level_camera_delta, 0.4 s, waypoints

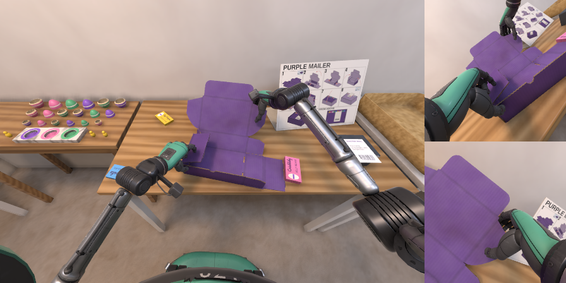R 178 405 518, -14 97 20, -1 -20 98, 61, tips 15 9 124, 21 85 125, 4 84 125, -13 84 122, -28 87 109. L -83 464 323, 27 89 37, -38 45 -81, 35, tips 15 -12 124, 15 -82 126, 6 -43 75, -10 -40 66, -22 -39 59. Base. Head 3 43. Camera 549, 0 75 66, 100 0 0

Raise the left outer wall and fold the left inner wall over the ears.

R487466425495500500499t500499500i500499500m500500500r500500500l500499500 L499503500499500501496t499497500i500503499m500500500r500500500l500499500 B500500500
